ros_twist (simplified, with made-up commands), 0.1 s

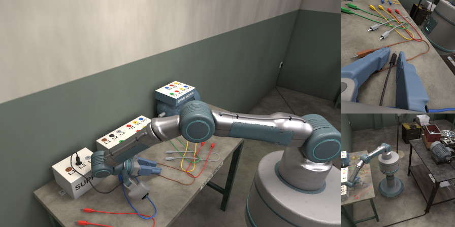R 411 387 19, -12 -87 -48, -99 12 2, 21. Base. Camera -196 765 731, 70 -50 -52, -56 -83 4

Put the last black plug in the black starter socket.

twist: {linear: {x: 0.000, y: 0.000, z: 0.000}, angular: {x: 0.00, y: 0.00, z: 0.00}}
gripper: {position: 0.000}
cmd_vel: {linear: {x: 0.000, y: 0.000}, angular: {z: 0.00}}
